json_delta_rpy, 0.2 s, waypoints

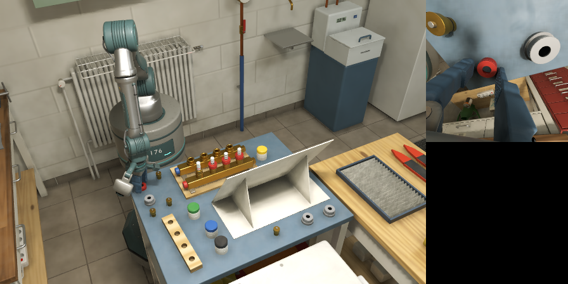R 380 -167 875, -11 -13 -99, 78 -63 -1, 44. Base. Camera 1512 -313 1973, -72 31 -63, 43 90 -5

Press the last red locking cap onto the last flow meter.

{"arm": {"position": {"x": -2.4, "y": 1.7, "z": -0.1}, "rotation": {"roll": -0.1, "pitch": -0.1, "yaw": 0.1}}}
